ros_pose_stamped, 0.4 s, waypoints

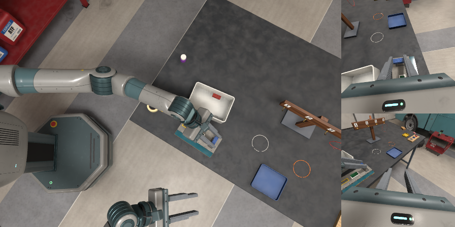R 817 -229 188, 82 -2 -57, -2 -100 0, 46. L 937 -10 58, 56 -42 -71, -60 -80 0, 37. Camera 754 -58 978, 0 19 -98, 100 -5 -1
right_pose: {position: {x: 0.8166, y: -0.2294, z: 0.1880}, orientation: {x: 0.886, y: -0.011, z: 0.464, w: 0.005}}
right_gripper: {position: 0.0460}
left_pose: {position: {x: 0.9366, y: -0.0097, z: 0.0580}, orientation: {x: 0.878, y: -0.290, z: 0.361, w: 0.119}}
left_gripper: {position: 0.0371}

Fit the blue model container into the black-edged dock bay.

right_pose: {position: {x: 0.8166, y: -0.2290, z: 0.1881}, orientation: {x: 0.886, y: -0.011, z: 0.464, w: 0.005}}
left_pose: {position: {x: 0.9376, y: -0.0152, z: 0.0460}, orientation: {x: 0.878, y: -0.290, z: 0.362, w: 0.119}}
left_gripper: {position: 0.0299}
